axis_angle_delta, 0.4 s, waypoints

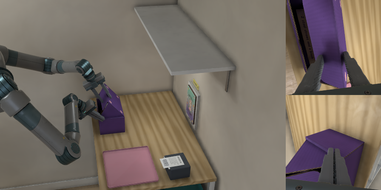R 599 -104 989, 70 2 -71, -67 36 -65, 2. L 668 -26 1070, 43 -16 -89, 83 -31 46, 47. Base. Camera -89 -1737 2200, 44 74 -51, 86 -51 0

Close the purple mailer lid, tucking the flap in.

right position: 0.1 0.0 -0.2; rotation: -0.37 0.86 0.34 0.3; gripper: 0.6
left position: -2.5 1.0 -4.3; rotation: -0.36 -0.93 0.00 20.7; gripper: 4.6
base: 0.0 0.0 0.0
